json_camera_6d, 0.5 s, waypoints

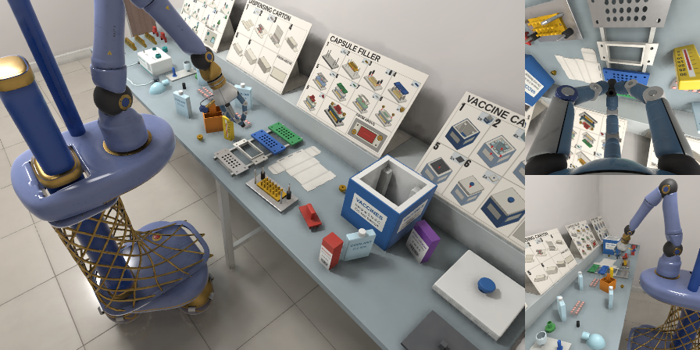R -81 -198 1267, 43 69 58, -6 -62 78, 10, tips 0 -15 145, 10 6 144, -10 5 144. Base. Camera 906, 0 -72 -69
{"arm": {"position": [-0.081, -0.198, 1.267], "rotation": [-0.899, 0.376, 0.224, -0.064, -0.619, 0.782], "gripper": 0.010, "thumb": [0.000, -0.015, 0.145], "index": [0.010, 0.006, 0.144], "middle": [-0.010, 0.005, 0.144]}, "base": [0.000, 0.000, 0.000]}

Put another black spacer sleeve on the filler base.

{"arm": {"position": [-0.044, -0.125, 1.198], "rotation": [-0.968, 0.036, 0.250, 0.171, -0.634, 0.754], "gripper": 0.000, "thumb": [0.000, -0.003, 0.138], "index": [-0.001, -0.003, 0.137], "middle": [0.002, -0.003, 0.136]}, "base": [0.000, 0.000, 0.000]}
